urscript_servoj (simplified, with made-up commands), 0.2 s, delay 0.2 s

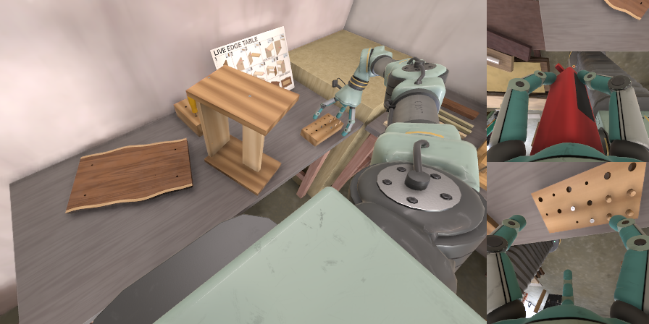R joints 69 73 -91 34 -93 98 -117, 357 -700 966, 2 24 -97, -73 -66 -18, 131, tips 0 -74 147, 63 37 147, -63 37 147. L joints 143 52 -108 107 -102 131 -53, 377 286 1363, 2 1 -100, 51 -86 0, 39, tips 0 24 145, 19 -17 146, -31 -9 146. Torso joints 497. Base. Head -36 54. Camera 84 -45 1523, 47 -35 -81, -59 -81 0
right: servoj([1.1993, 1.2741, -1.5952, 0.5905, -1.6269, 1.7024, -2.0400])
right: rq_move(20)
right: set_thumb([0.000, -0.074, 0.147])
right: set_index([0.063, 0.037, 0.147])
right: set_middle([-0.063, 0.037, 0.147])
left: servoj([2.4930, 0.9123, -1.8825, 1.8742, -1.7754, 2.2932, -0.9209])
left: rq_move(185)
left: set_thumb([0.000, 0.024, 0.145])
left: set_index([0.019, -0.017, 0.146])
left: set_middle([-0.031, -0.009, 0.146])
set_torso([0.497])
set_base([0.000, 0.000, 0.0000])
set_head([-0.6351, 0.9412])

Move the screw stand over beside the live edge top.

right: servoj([1.2052, 1.2868, -1.6046, 0.8336, -1.7472, 1.4961, -2.2584])
right: set_index([0.064, 0.037, 0.147])
right: set_middle([-0.064, 0.037, 0.147])
left: servoj([2.4947, 0.9108, -1.8828, 1.8722, -1.7753, 2.2954, -0.9227])
left: rq_move(212)
left: set_thumb([0.000, -0.008, 0.126])
left: set_index([-0.020, 0.007, 0.113])
left: set_middle([0.014, 0.012, 0.114])
